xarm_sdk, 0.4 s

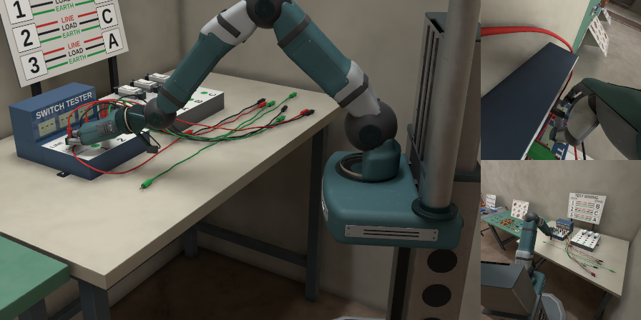R 751 -87 72, 69 -65 -33, 69 73 0, 14, tips 14 27 107, 17 67 109, 6 45 65. Base. Camera 203 1272 667, 10 -90 -43, -99 -11 -1
arm.set_servo_cartesian([750.7, -86.8, 72.0, -179.2, 70.6, 137.5])
arm.set_gripper_position(124)
arm.move_thumb(14.2, 26.8, 106.7)
arm.move_index(17.1, 67.2, 108.5)
arm.move_middle(6.4, 44.5, 65.3)
base.move(0.0, 0.0, 0.0)

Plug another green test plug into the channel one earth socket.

arm.set_servo_cartesian([724.8, -63.6, 94.5, -179.2, 70.5, 139.1])
arm.set_gripper_position(164)
arm.move_thumb(16.2, 22.8, 107.2)
arm.move_index(16.7, 71.4, 107.9)
arm.move_middle(6.4, 43.7, 73.5)
